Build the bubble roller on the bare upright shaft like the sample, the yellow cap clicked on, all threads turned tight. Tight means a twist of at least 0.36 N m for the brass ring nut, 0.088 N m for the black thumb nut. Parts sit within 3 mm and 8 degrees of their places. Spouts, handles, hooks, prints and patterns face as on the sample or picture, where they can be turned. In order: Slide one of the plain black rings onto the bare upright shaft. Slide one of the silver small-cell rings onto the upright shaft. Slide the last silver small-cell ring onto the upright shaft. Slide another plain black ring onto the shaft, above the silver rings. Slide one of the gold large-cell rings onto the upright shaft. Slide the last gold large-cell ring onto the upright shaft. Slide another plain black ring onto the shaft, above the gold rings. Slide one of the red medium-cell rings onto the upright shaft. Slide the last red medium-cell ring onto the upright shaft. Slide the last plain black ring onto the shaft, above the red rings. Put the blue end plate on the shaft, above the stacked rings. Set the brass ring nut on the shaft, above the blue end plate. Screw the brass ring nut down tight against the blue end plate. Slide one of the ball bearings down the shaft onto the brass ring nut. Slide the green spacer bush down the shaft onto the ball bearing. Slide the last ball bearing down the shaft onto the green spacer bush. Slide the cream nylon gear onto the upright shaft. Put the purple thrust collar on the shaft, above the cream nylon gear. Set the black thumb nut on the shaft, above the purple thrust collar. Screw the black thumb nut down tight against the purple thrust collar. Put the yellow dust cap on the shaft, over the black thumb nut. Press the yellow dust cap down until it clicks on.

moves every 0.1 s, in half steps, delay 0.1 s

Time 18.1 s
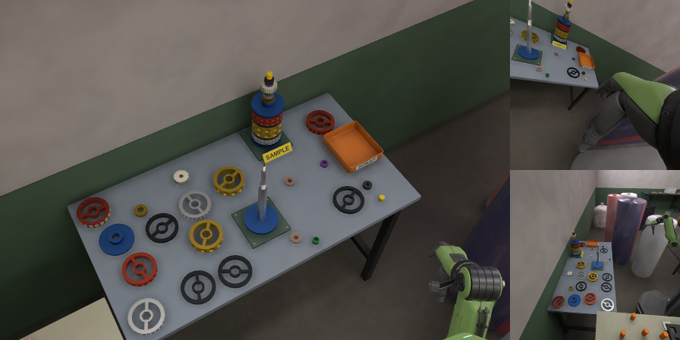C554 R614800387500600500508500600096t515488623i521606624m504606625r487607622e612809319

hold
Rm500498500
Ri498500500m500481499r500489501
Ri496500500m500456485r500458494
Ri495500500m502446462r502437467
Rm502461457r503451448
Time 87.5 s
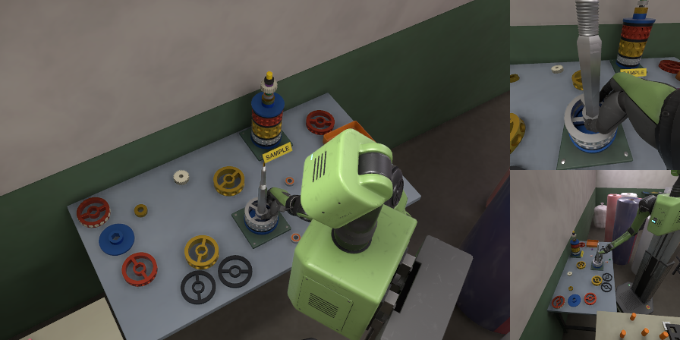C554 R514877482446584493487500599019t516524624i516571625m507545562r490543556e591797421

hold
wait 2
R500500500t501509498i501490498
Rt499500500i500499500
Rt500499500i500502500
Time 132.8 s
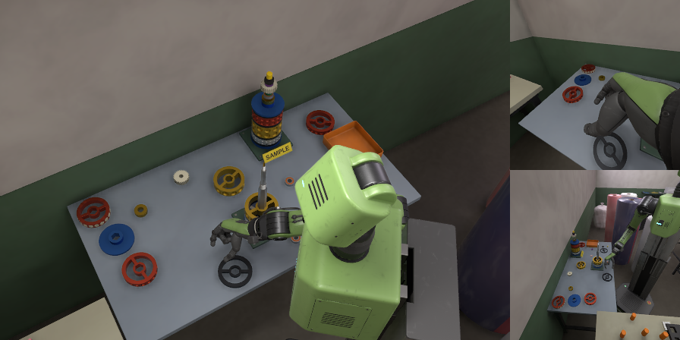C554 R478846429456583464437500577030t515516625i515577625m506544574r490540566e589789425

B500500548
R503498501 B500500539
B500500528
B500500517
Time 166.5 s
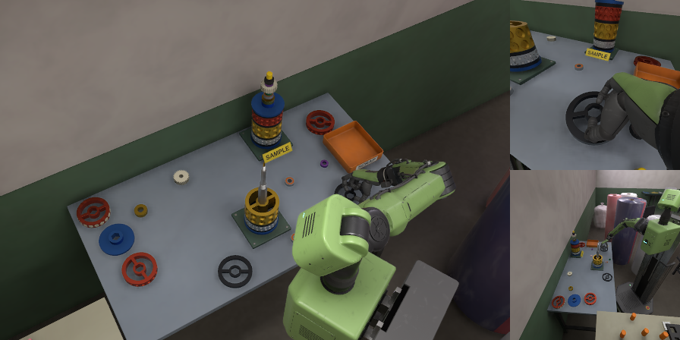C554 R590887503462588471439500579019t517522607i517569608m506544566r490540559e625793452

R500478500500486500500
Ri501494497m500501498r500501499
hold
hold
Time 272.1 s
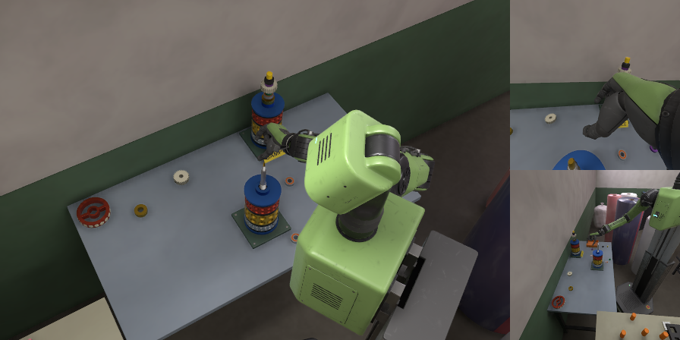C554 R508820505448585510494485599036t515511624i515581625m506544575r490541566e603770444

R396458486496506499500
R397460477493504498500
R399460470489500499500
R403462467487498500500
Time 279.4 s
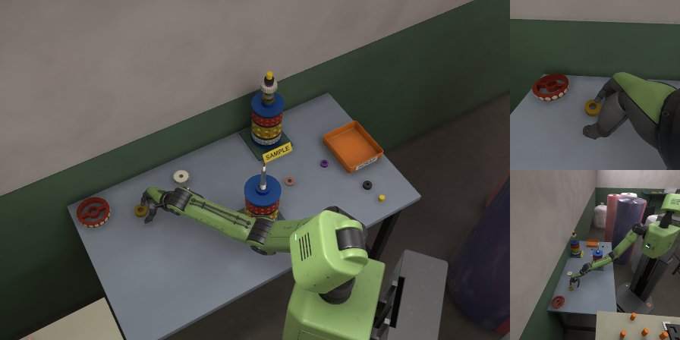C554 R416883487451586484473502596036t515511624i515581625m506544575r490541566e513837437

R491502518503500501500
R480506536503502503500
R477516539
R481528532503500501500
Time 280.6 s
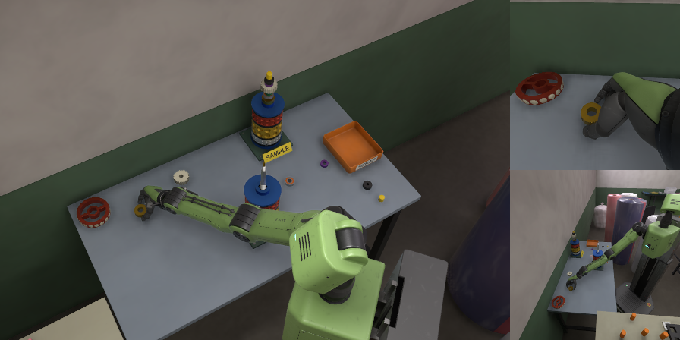C554 R411893495449585486473500596036t515511624i515581625m506544575r490541566e501826441

Rt500509500i500492500
Rt500512500i500488500
Rt500512500i500488500
Rt500498500i500494500
Rt500505499i501492499m500500499
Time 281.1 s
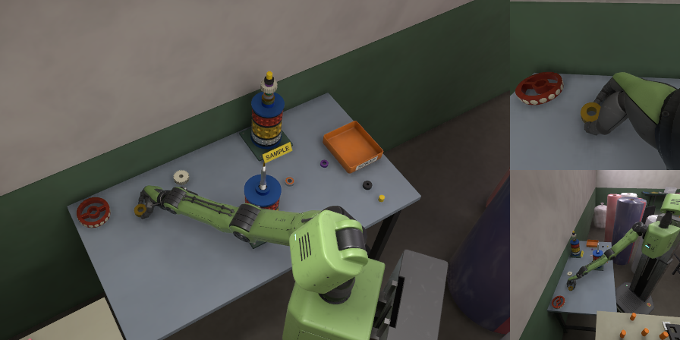C554 R411893495449585486473500596024t515519625i515574626m506544575r490541566e501826441

Rt501515496i502485496m500500497r500500497
Rt502524494i503480494
Rm500500497r500500497
R500490500t502523495i503478494m500500497r500500497
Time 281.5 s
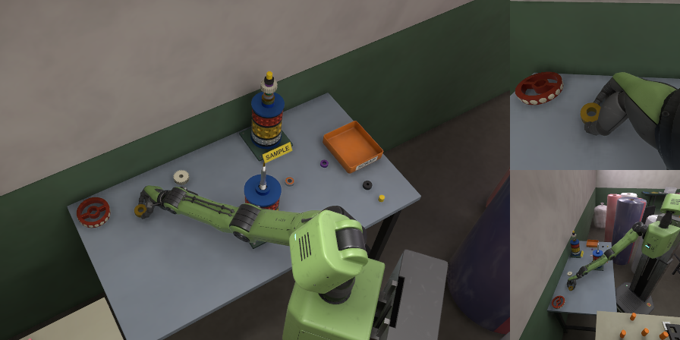C554 R412893495449585486473500596023t515519624i515571625m506544572r490541563e501826441

R500474500m500500497
R499450498500502500500m500500497r500500497
R499426498500504500500
R501408491m500500497r500501497
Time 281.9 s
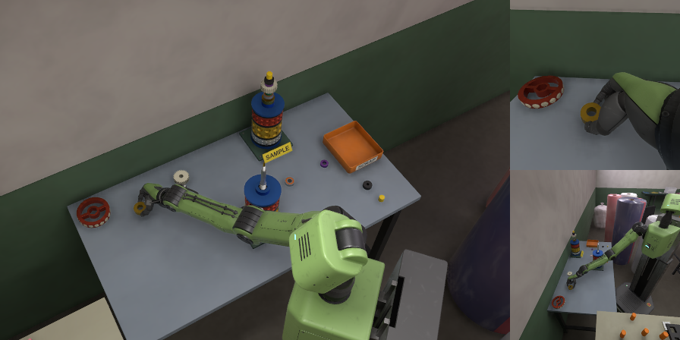C554 R411887495449585486474500596023t515520624i516571625m506544568r490541560e504829441

R502398480
R505396471503500501500m500500497r500501498
R508396466
R510398461501498502500m500501498r500501499
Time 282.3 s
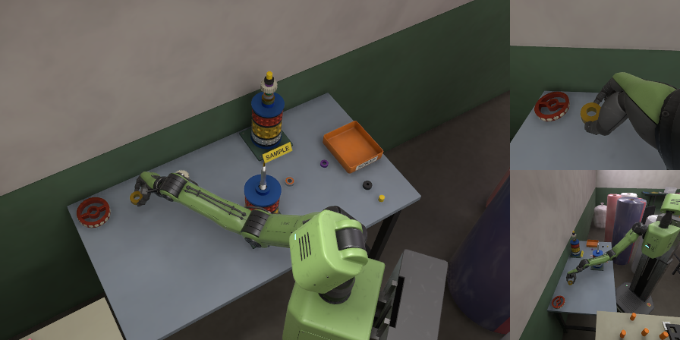C554 R412866492449585487475499597023t515520624i515571625m506544565r490542557e510833440

R509398459
R511398456500496500500
R511398458
R513398458501496502500
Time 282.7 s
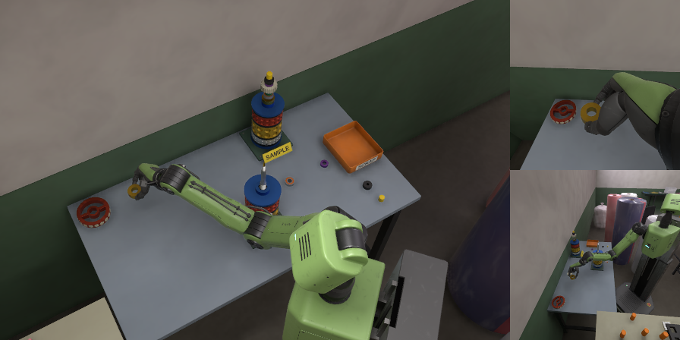C554 R415844484449585487474498596023t515520624i515571625m506545563r490543556e510834440

R515400457501496502500
R515400457500496500500
R516400459500494500500
R518398458501494502500
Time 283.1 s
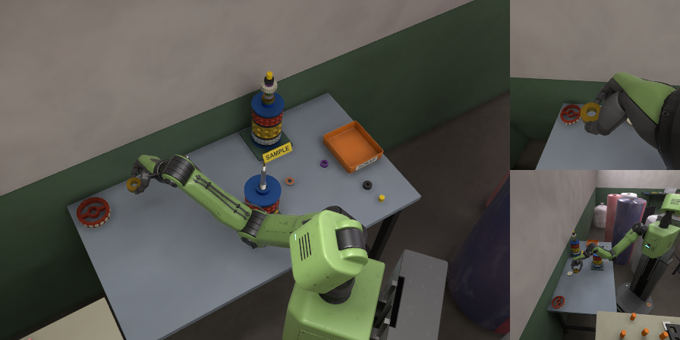C554 R419822475448585486471498596023t515520624i515571625m506545563r490543556e505831440

R520398458501494502500
R519408462500494500500
R515426470500496500500t503523495
R508452480
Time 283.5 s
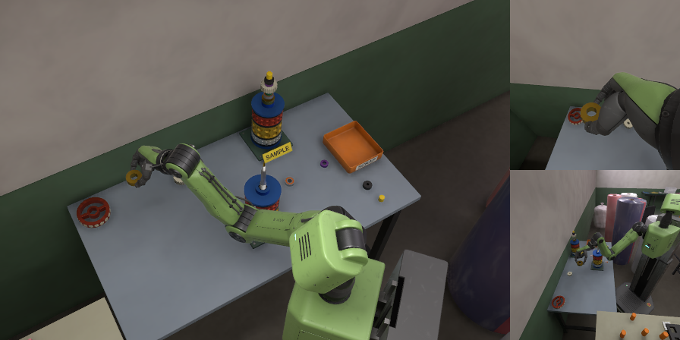C554 R424801466448584485467497595023t515520624i516571625m506545563r490543556e497823440

R503480491500498500500
hold
hold
hold
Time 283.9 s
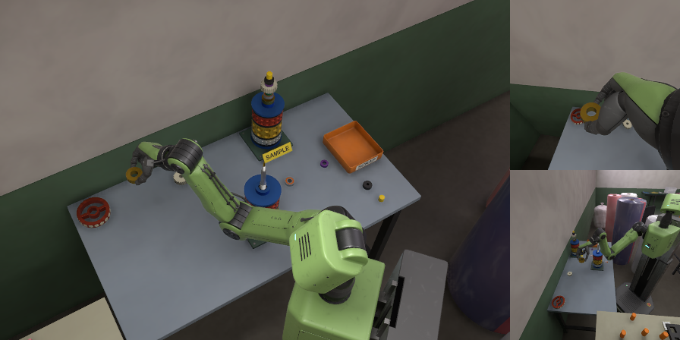C554 R425795464448584484466497594023t515520624i515571625m506545563r490543556e494820440

R500498500
B500500505
B500500519
R497500499 B500500537
B500500550
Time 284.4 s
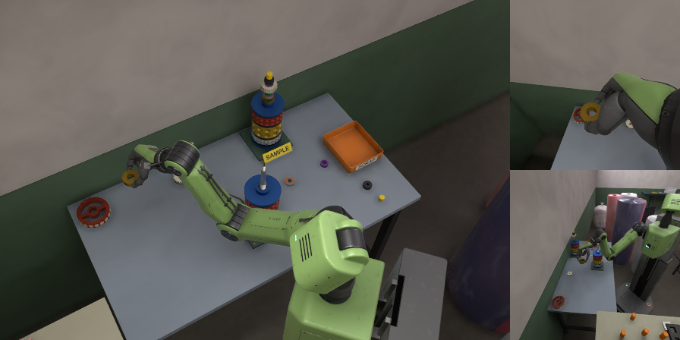C554 R422795459449584482463497593023t515520624i515571625m506545563r490543556e492820439

R496498495 B500500552
B500500542
R503498501 B500500525
B498500508
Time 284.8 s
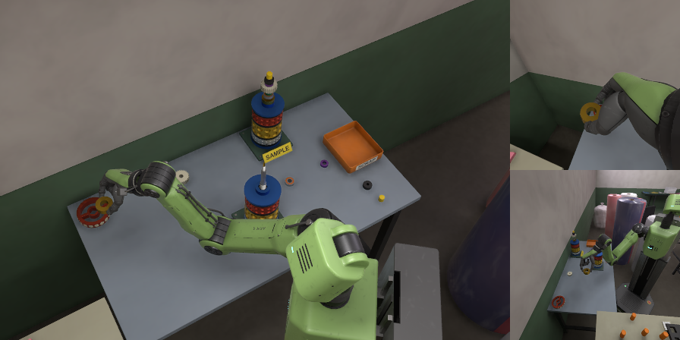C554 R407795439452584475450497586023t515520624i516571625m506545563r490543556e480820429

R503500503 B489500500
B477500498
B464500499
B454500499
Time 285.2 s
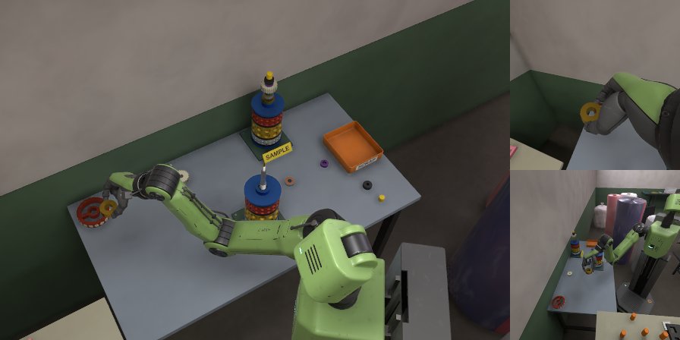C554 R413796438453584475450497586023t515520624i515571625m506545563r490543556e484820427

B446500499
B440500499
B437500500
B437500500
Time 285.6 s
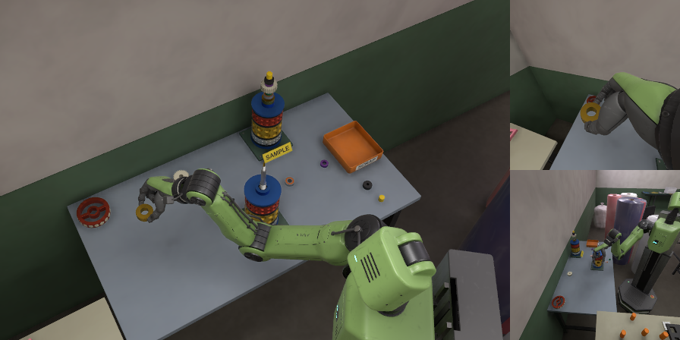C554 R438795434452584475450497586023t515520624i515571625m506545563r490543556e507820423

B441500500
B446500500
B454500500
B463500500
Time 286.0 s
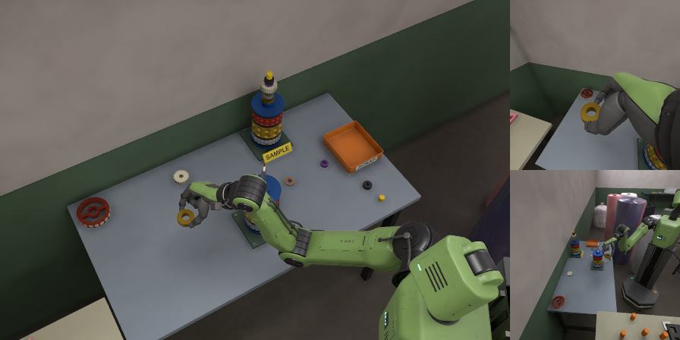C554 R464795429452584475450497586023t515520624i515571625m506545563r490543556e533820419

B475500500
B488500500
B498500495
B501500484
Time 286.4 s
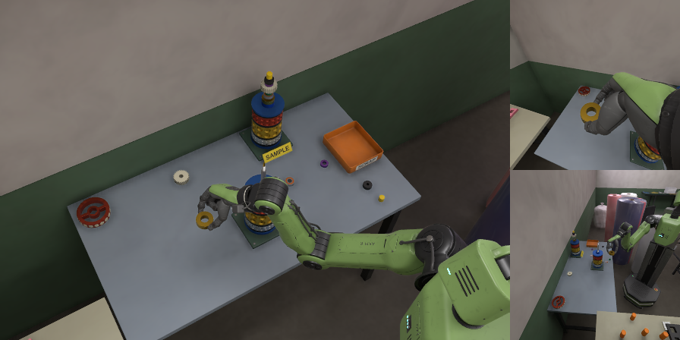C554 R473795428452584475450497586023t515520624i515571625m506545563r490543556e544820417

B501500469
R507496502t503523494 B500500455
B500500444
R503498501 B500500436
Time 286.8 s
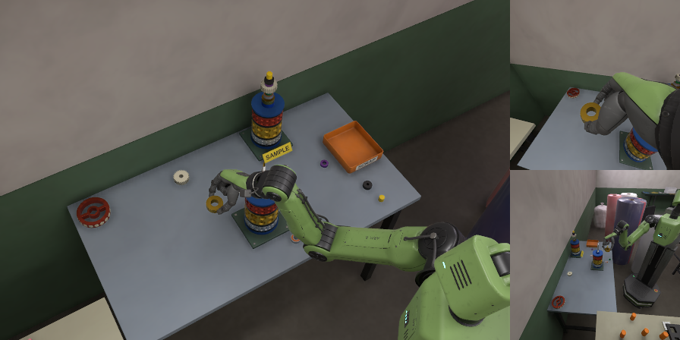C554 R482795443450584480459497591023t516520624i515571625m506545563r490543556e550820423

B500500430
B500500427
B500500428
B500500432
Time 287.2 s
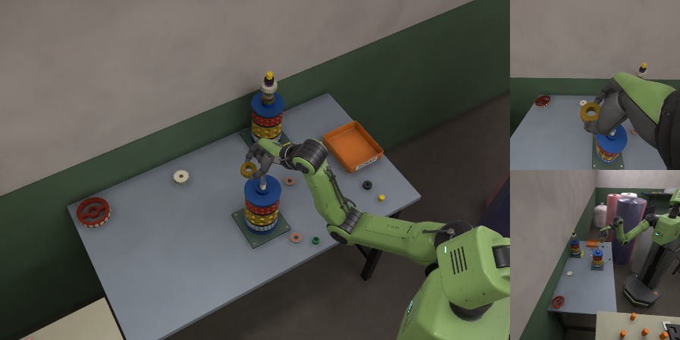C554 R506795470447584492480497598023t516520624i515572625m506545563r490543556e568820435

B500500438
B500500446
B500500457
B500500471
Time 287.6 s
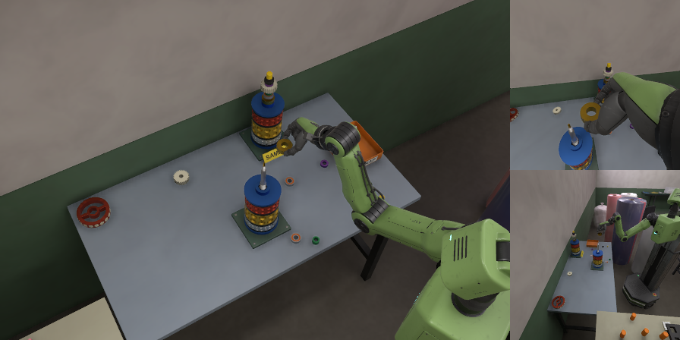C554 R531795487446584501498497600023t516520624i515572625m506545563r490543556e587820442

R499500498 B500500486
R497500497
hold
hold
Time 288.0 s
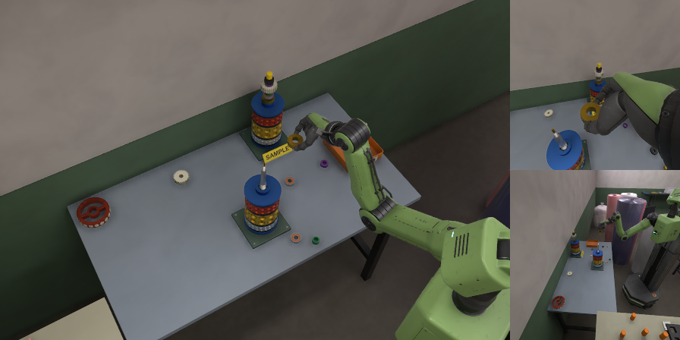C554 R536795490446584503502497600023t516520624i515572625m506545563r490543556e592820444

hold
R499500498
R485508492500496500500
R468518486497490499500
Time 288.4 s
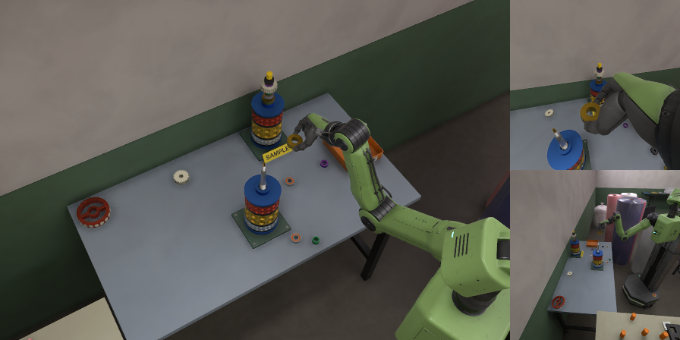C554 R536795490446584503501497600023t516520624i515572625m506545563r490543556e592820444

R453526480497486499500
R444532477497482499500
R450528477497484499500
R465520482497488499500
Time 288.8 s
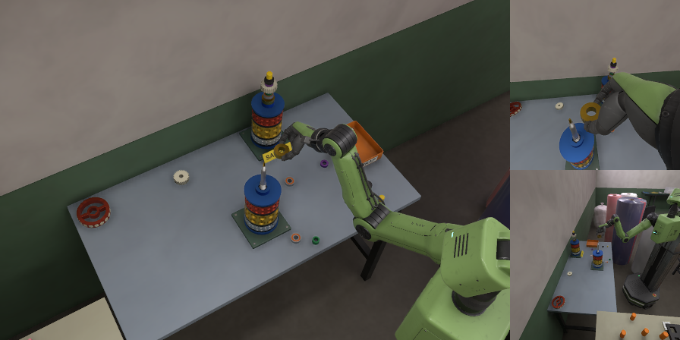C554 R525802486447585495489499599023t516520624i515572625m506545563r490543556e588822439

R482510491
hold
hold
hold
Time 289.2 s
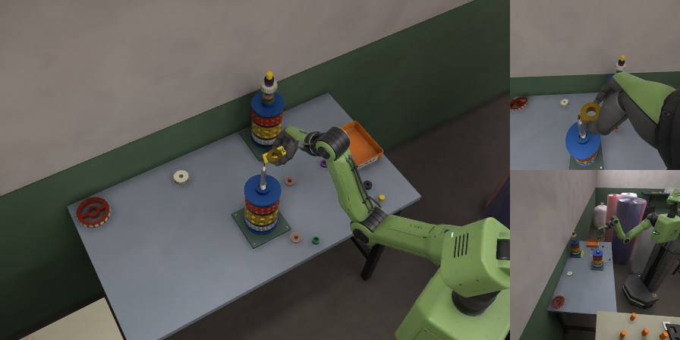C554 R522804484448585492486500599023t516520624i515572625m506545563r490543556e585823436

hold
R484500497500496500500
R468502494500492500500
R462508494500490500500
R467516496502492499500
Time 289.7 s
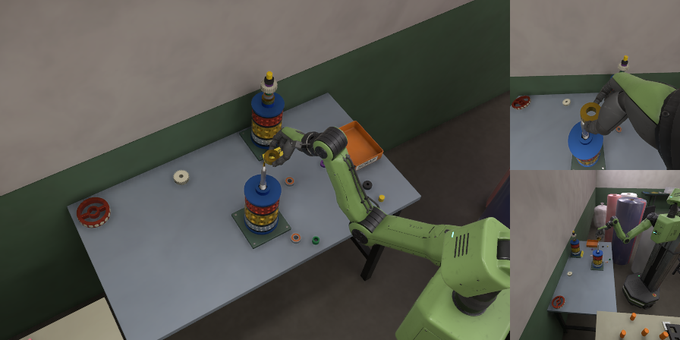C554 R519804483448585491483500599023t516520624i515572625m506545563r490543556e583822435

R482526498
R495536497501498502500
R499540498
R500538500
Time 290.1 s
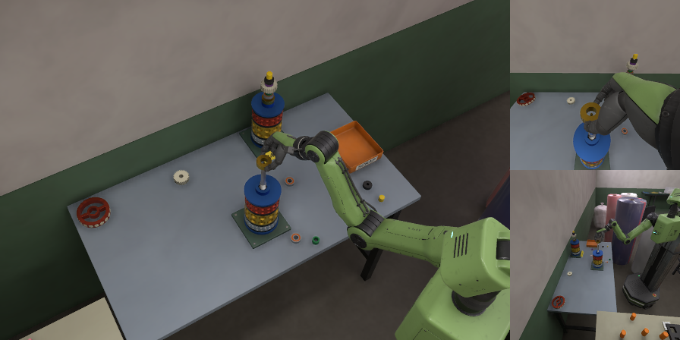C554 R514810483448585489479500598023t516520624i515572625m506545563r490543556e583824432

R500540500
R502540499
R502540499t501522495
R500540500
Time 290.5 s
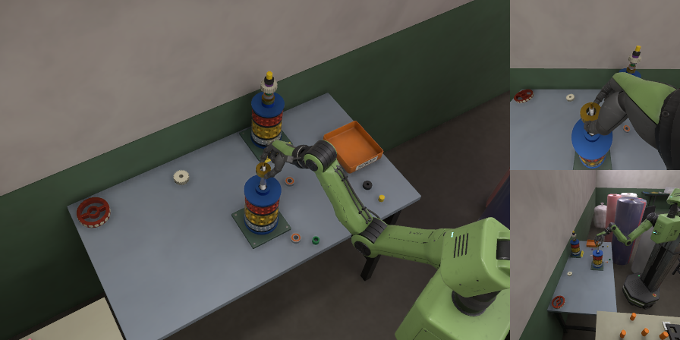C554 R514819483448585489479500598023t516520624i515572625m506545563r490543556e587829429

R500540500
R500538500
R500532500
R502528499
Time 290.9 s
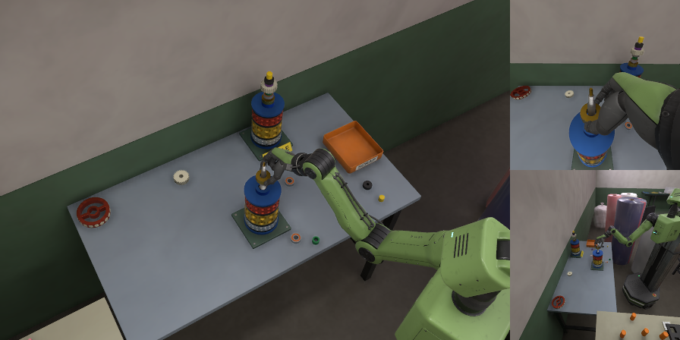C554 R514828483448585489479500598023t515520624i515572625m506545563r490543556e590833426

R502524499
R500522500
R500518500
R499518498
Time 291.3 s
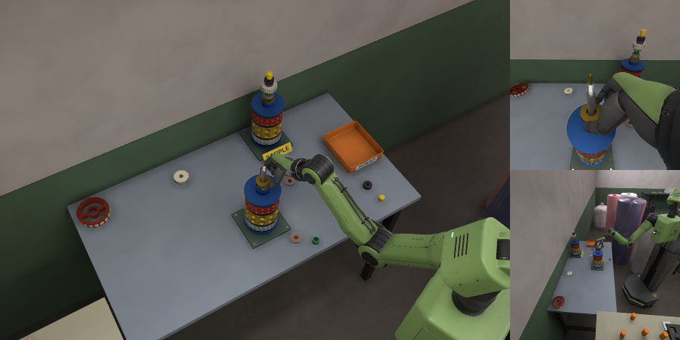C554 R514834483448585489479499598023t515520624i515572625m506545563r490543556e592835425

R499512498
hold
R500502500
hold
R500500500
hold
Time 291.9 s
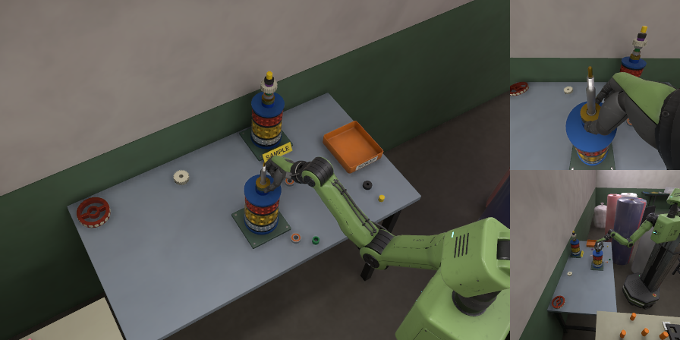C554 R514836483448585489479500598023t515520624i515572625m506545563r490543556e592836424

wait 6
Rt503521495i502479494
Rt501510498i501490498
Rt500499500i501500500
Rt500498500i501502500
Rt500497500i500502500
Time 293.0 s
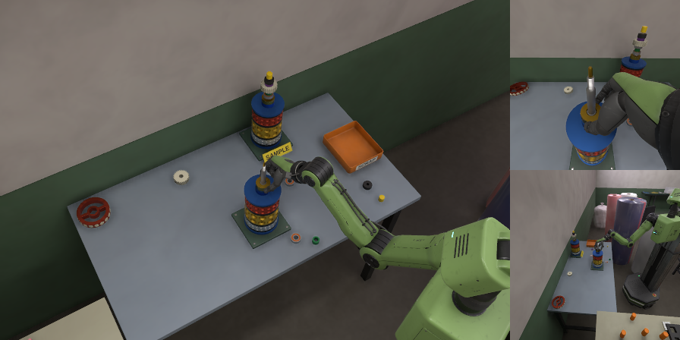C554 R514836483448585489479500598025t515519624i515573626m506545563r490543556e592836424

Rt500497500i500503500
Rt500495500i500506500m500499503r500499503
Rt500497500m500499507r500498506
Rm500499507r500498506
Rm500500506r500499505
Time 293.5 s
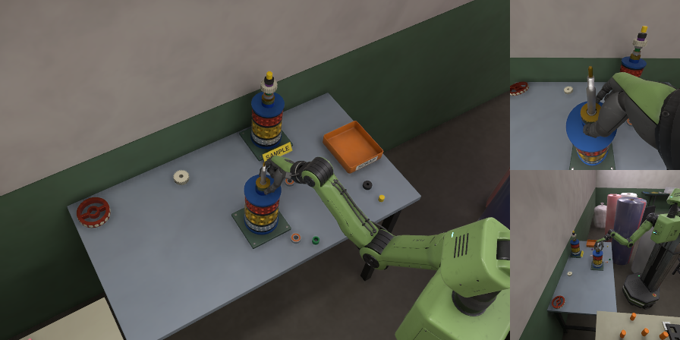C554 R514836483448585489479500598033t515514624i516579626m506544567r490542559e592836424

Rm500500504r500499504
R494500489497502505500m500500503
R487502475496504514500r500500502
R498504475497510522500
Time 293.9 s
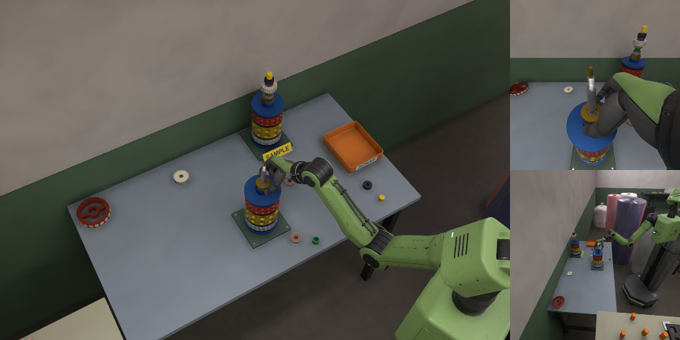C554 R514836482447584489479500598033t515514624i516580625m506543573r490540565e592837423

R522504490496518527500
R536504488496518525500i499495500
R540502470497512522500i499492500
R542502486499512515500i500489500
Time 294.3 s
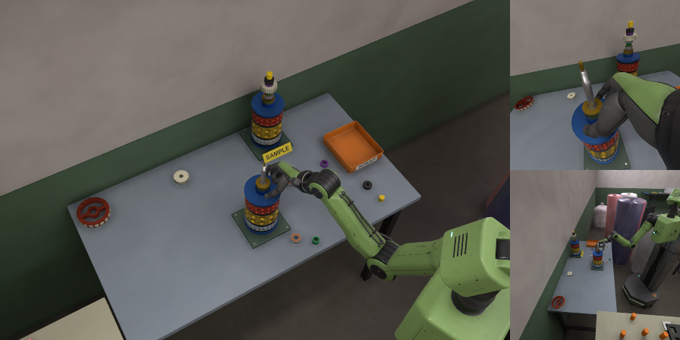C554 R516836479432573493490500599037t515513624i515587625m506543574r490540566e599843417

R542502530500516506500i501486500
R517500562500516500500
R478504573i500501500
R460502543500500500500i500504500
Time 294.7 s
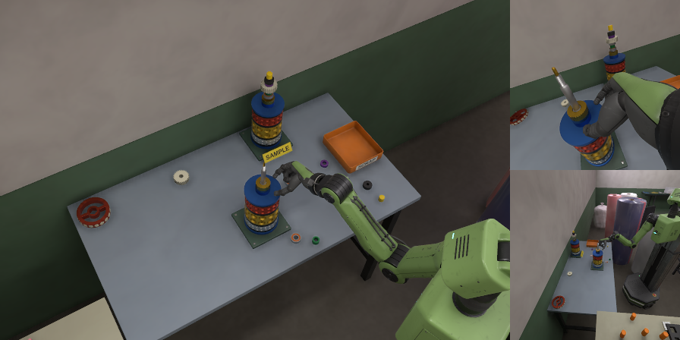C554 R523836483427568500500500600031t515513624i515576625m506543574r490540566e606845419

R460500492500492500500
R457502479500490500500t505505501
R450506502500494500500t507506501
R463504491500492500500t507508500
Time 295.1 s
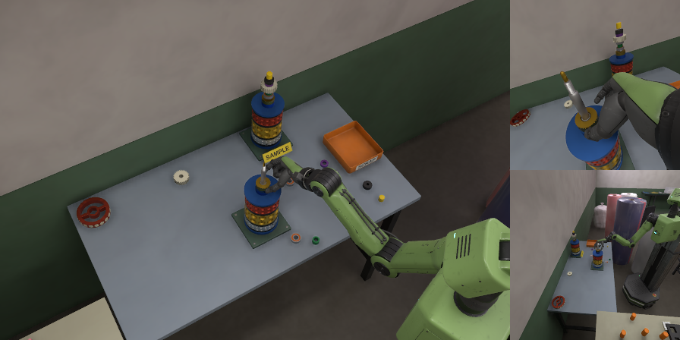C554 R514836485427568497497500600038t511508624i515580625m506543574r490540566e600842420

R487498449501488502500t505511500
R516496446t502507500
R535498480500502500500t498500500m500500501
R544500494499506498500t498497500
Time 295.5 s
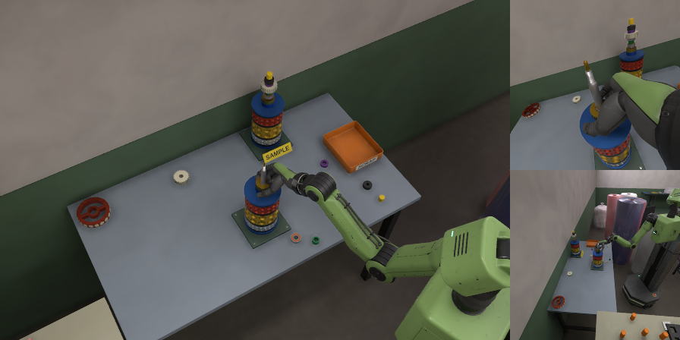C554 R511836479427568493491500600032t518517624i515583625m506544574r490540566e597843416

R547500476t498497500i500492500
R546500487500506500500i500490500
R545500527500514500500i500487500
R516500560500514500500i500493500
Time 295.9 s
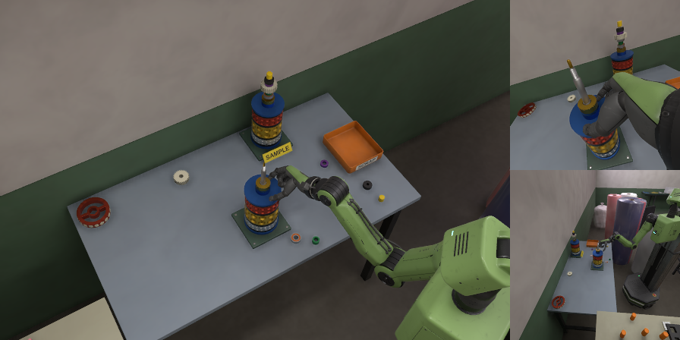C554 R520837477427568496495500600034t516514625i515583625m506544574r490540566e604846414

R479504575500508500500i500501500
R460504543500500500500i500503500
R461500490500492500500
R457502479500490500500
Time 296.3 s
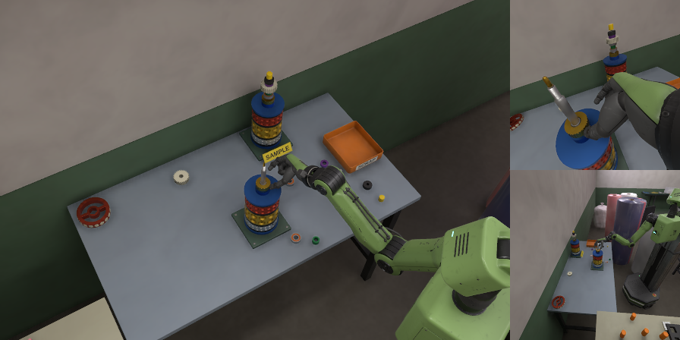C554 R519837489427568500501500600036t510510624i515578625m506544574r490540566e603842422

R450504502500492500500t507506500
R461502492500492500500t506508500
R488498451501488502500t505510500
R518498446
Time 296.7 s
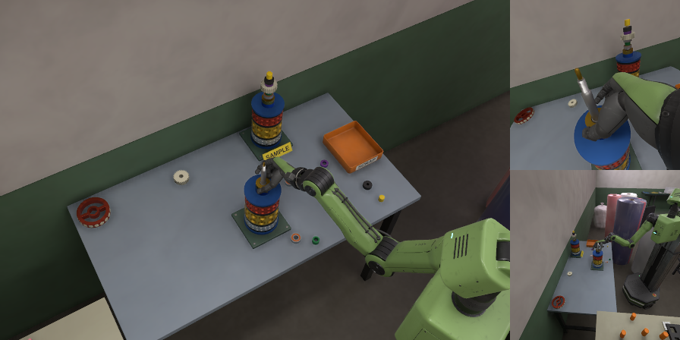C554 R509837485427568495494500600035t515511624i515579625m506544574r490540566e596840420

R537498477500502500500t499500500
R544500492500506500500t497498500
R547500476i500492500
R547498489500506500500t499498500i500489500
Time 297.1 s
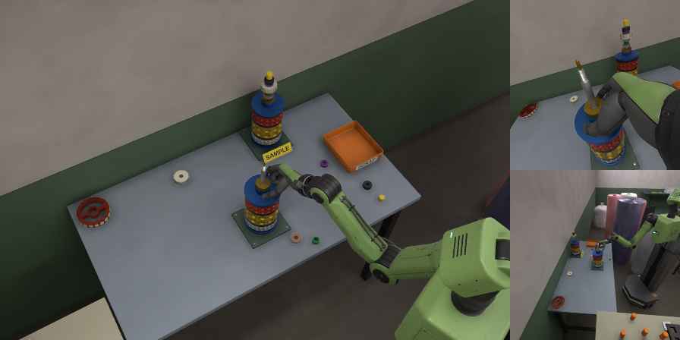C554 R515837479427568495493500600035t516515624i515588625m506544574r490540566e601845415

R543498528499514498500i501486500
R515500563499514498500i501494500
R477504575500508500500i500501500
R460504543500500500500i500503500
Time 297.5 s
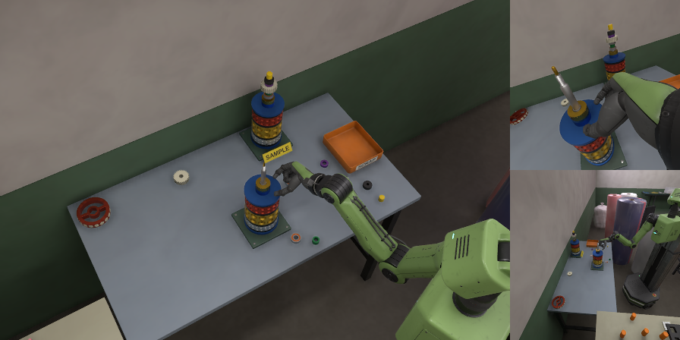C554 R523837483427568500500500600031t515514624i515576625m506544574r490540566e606845419

R461502490500492500500i500503500
R457502479500490500500t506505501
R450506502500494500500t507506501
R463502491501492502500t507508500
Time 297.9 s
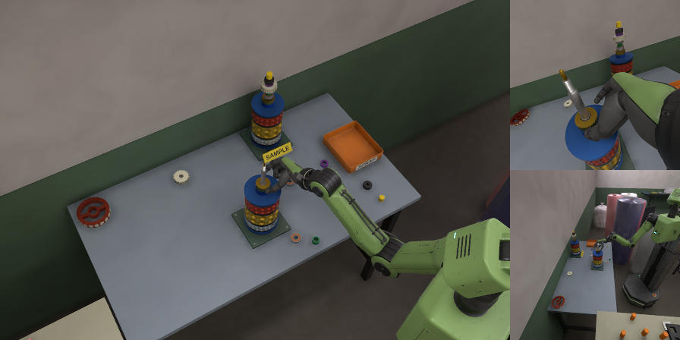C554 R514837485427569497497500600038t511508624i515579625m506544574r490540566e600842420

R487498449501488502500t505511500
R516498446500492500500t502507500
R535498480500502500500t499500500
R544500492500506500500t497497500
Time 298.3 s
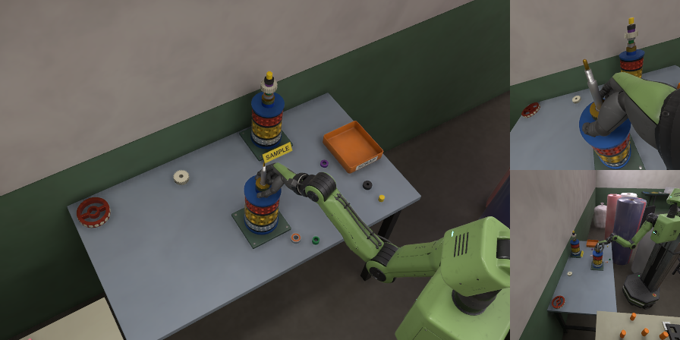C554 R511837479427568493491500600032t518517624i515583625m506544574r490540566e597843416

R546500474i499493500
R547500489500506500500i500490500
R544500530500514500500i500486500
R516500560500514500500i501493500
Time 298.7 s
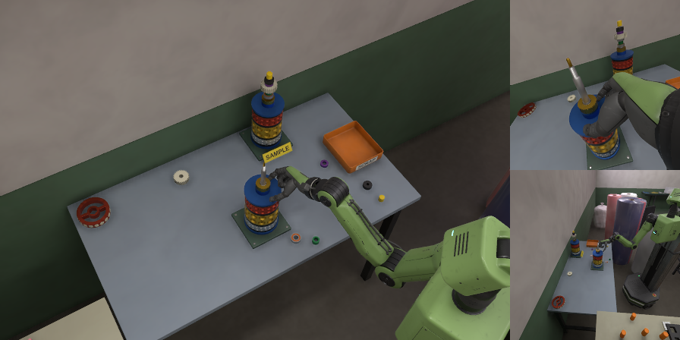C554 R521837477427568496495500600034t515514624i514583625m506544574r490540566e605846414

R478502573500508500500i500501500
R460504543499500498500i500503500
R460502492500492500500i500503500
R457502479500490500500
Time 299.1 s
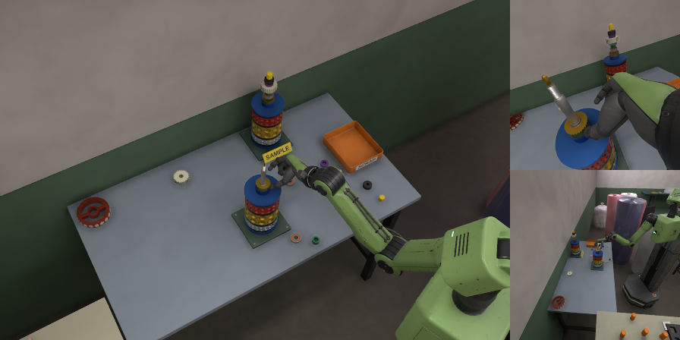C554 R519837489427568500501500600036t510510624i515578625m506544574r490540566e603842422

R450506502500494500500t508506501
R461502492500492500500t507508500
R487498449500488500500t506511500
R517498444t502508500
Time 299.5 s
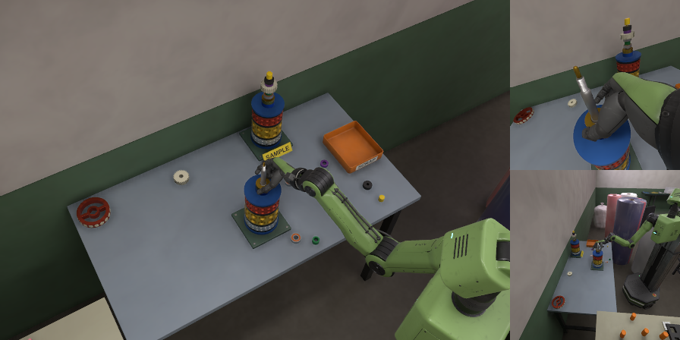C554 R509838485427568495494500600036t516510624i515579625m506544574r490540566e597841420

R537498479501502502500t499500500
R544500494500506500500t497497500
R547500476i500492500
R547500489500506500500i500490500
